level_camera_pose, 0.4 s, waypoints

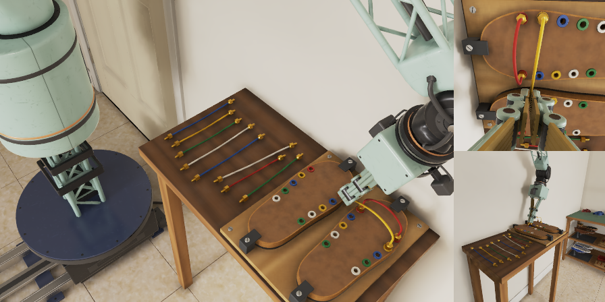R 245 678 481, -18 95 27, -83 0 -55, 2. Base. Camera 760, 0 75 66, 100 0 0
R561670370482595527417500445002 B500500500

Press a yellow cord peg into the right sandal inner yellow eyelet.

R561667369490599511425500433001 B501500500
